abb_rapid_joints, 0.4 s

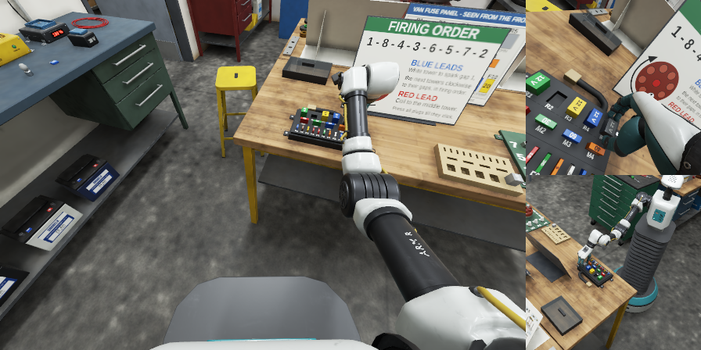R joints 58 7 58 -3 -78 14, 698 -317 58, -2 4 -100, 95 -31 -3, 35, tips 15 21 124, 24 71 126, 6 71 125, -10 43 59, -22 40 53. Torso joints 301. Base. Camera 103 -4 531, 59 -1 -81, -1 -100 0
MoveAbsJ [58.2,6.8,58.4,-2.6,-78.1,14.0], vmax, fine, tool0;
g_MoveTo 35.4;
Set_thumb [15.2,20.7,124.3];
Set_index [24.1,71.1,125.5];
Set_middle [6.4,71.1,124.8];
Set_ring [-9.9,42.7,58.7];
Set_little [-21.5,39.6,52.7];
Set_torso [301.0];
Set_base [0.0,0.0,0.0];

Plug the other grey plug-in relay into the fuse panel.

MoveAbsJ [58.9,6.9,59.3,-2.6,-79.7,13.8], vmax, fine, tool0;
Set_thumb [15.2,21.5,124.3];
Set_index [24.0,71.7,125.5];
Set_middle [6.4,71.8,124.8];
Set_ring [-9.9,40.1,64.0];
Set_little [-21.3,39.3,58.1];
